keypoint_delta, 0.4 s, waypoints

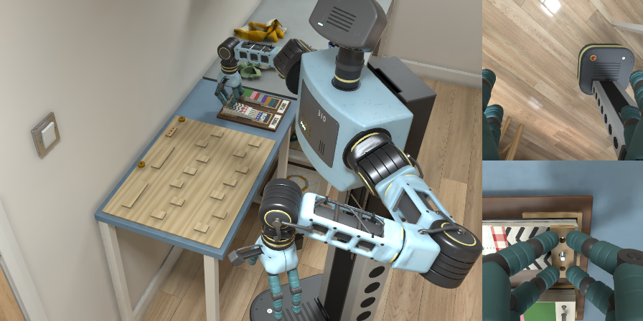R -25 1230 1697, 0 100 -1, -93 0 36, 5, tips 18 -11 130, 19 11 130, -19 11 129, -19 -11 129. L 77 891 633, 0 100 0, -35 0 94, 112, tips 19 66 131, 19 -66 131, -19 -66 131, -19 66 131. Base. Camera 1288, 1 67 74, 100 -2 0

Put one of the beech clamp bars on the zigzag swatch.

R500501499515499495485499507t500492501i500507501m500507501r500492502 L500500500 B500500500
